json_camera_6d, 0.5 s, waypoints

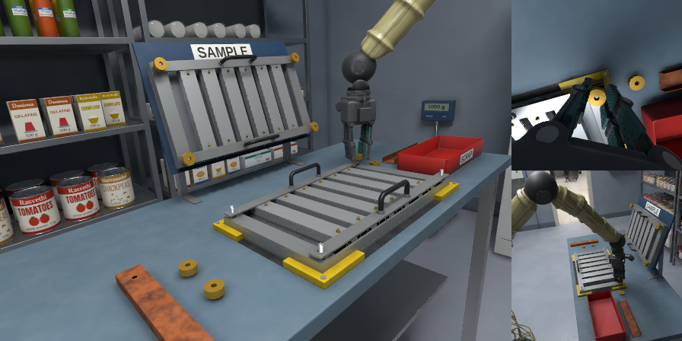R 287 -51 901, 7 95 29, 99 -11 10, 25. Base. Camera 295, -8 -95 -29
{"arm": {"position": [0.287, -0.051, 0.901], "rotation": [-0.129, -0.280, 0.951, 0.989, -0.109, 0.103], "gripper": 0.025}, "base": [0.000, 0.000, 0.000]}

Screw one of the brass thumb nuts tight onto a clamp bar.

{"arm": {"position": [0.287, -0.050, 0.899], "rotation": [0.875, -0.207, 0.438, 0.478, 0.223, -0.850], "gripper": 0.019}, "base": [0.000, 0.000, 0.000]}
